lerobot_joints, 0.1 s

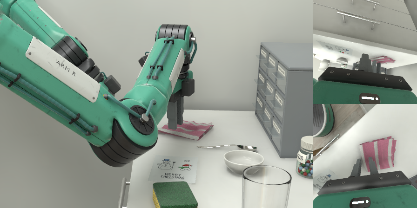R joints 45 22 -35 84 40 -106 103, 676 -217 38, 8 2 -100, 95 31 8, 24. L joints 83 2 -108 98 -141 56 -105, 538 -195 57, 48 -43 -76, 67 74 0, 0. Torso joints 625. Camera -222 -1052 440, 68 68 -28, 71 -70 2
{"right_j1.pos": 45.3, "right_j2.pos": 22.5, "right_j3.pos": -35.4, "right_j4.pos": 83.6, "right_j5.pos": 40.5, "right_j6.pos": -105.6, "right_j7.pos": 102.7, "right_grip.pos": 22, "left_j1.pos": 82.9, "left_j2.pos": 2.3, "left_j3.pos": -108.2, "left_j4.pos": 98.3, "left_j5.pos": -141.4, "left_j6.pos": 55.7, "left_j7.pos": -104.6, "left_grip.pos": 0, "t1.pos": 624.6}

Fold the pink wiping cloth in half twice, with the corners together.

{"right_j1.pos": 45.3, "right_j2.pos": 22.4, "right_j3.pos": -35.4, "right_j4.pos": 83.4, "right_j5.pos": 40.5, "right_j6.pos": -105.6, "right_j7.pos": 102.6, "right_grip.pos": 19, "left_j1.pos": 82.9, "left_j2.pos": 2.3, "left_j3.pos": -108.2, "left_j4.pos": 98.3, "left_j5.pos": -141.4, "left_j6.pos": 55.8, "left_j7.pos": -104.5, "left_grip.pos": 0, "t1.pos": 624.6}
